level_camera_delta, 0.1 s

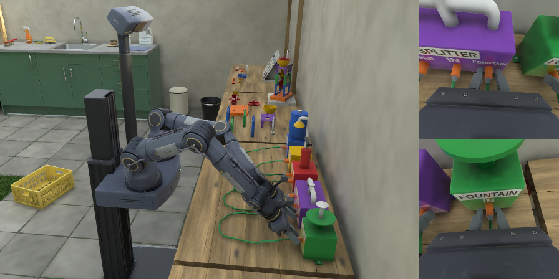R 325 894 1139, 67 73 -8, -12 0 -99, 29. L 348 894 1295, 74 67 -9, -13 0 -99, 29. Base. Camera 944, 0 40 92, 100 0 0

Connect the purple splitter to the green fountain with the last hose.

R499500499500500500540 L501500500500500500540 B500500500
